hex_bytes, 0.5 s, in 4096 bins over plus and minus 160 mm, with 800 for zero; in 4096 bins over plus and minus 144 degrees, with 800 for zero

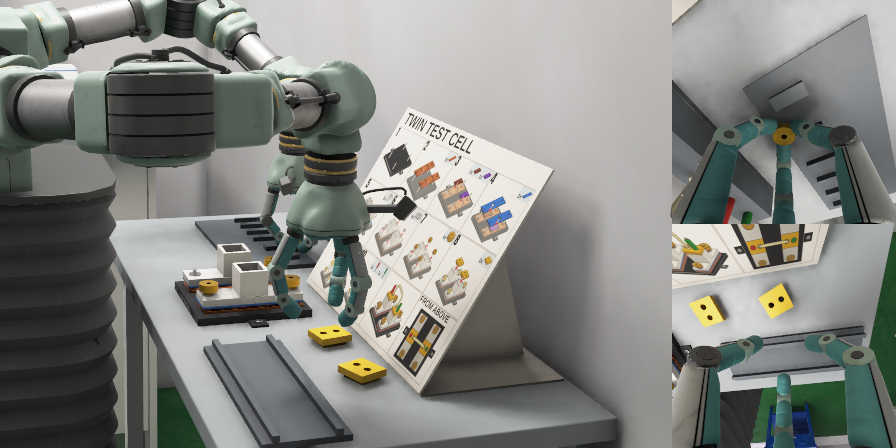R 4 435 1225, 0 100 1, -32 1 -95, 55, tips 0 -35 146, 31 17 147, -31 18 147. L -47 511 1734, 0 100 0, -93 0 -36, 19, tips 0 17 146, 15 -8 146, -16 -9 146. Base. Camera 535, 1 27 96, 100 -4 0

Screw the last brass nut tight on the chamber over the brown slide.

8008008008008008009C68008008008008008008008008008708A452F802804738F8A800800800800800800800800800800800800
